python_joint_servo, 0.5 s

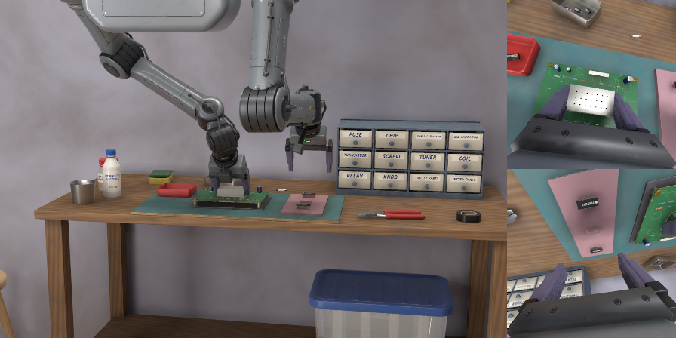R joints -28 -2 11 119 -17 -60 6, 371 -285 885, 51 0 -86, -1 100 -1, 94. L joints 51 0 -116 78 -34 -71 -31, 386 -64 810, 63 1 -78, 0 -100 0, 75. Torso joints 560. Base. Camera -1628 -504 1260, 97 18 -19, 19 -98 0
right.servo_j([-0.490, -0.037, 0.194, 2.080, -0.292, -1.039, 0.110])
right.gripper.move(0.094)
left.servo_j([0.886, -0.007, -2.023, 1.364, -0.596, -1.231, -0.541])
left.gripper.move(0.075)
torso.move(0.560)
base.move(0.000, 0.000, 0.000)

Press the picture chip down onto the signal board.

right.servo_j([-0.492, -0.039, 0.199, 2.086, -0.301, -1.043, 0.113])
left.servo_j([0.883, -0.016, -2.040, 1.341, -0.579, -1.210, -0.542])
left.gripper.move(0.065)
torso.move(0.559)
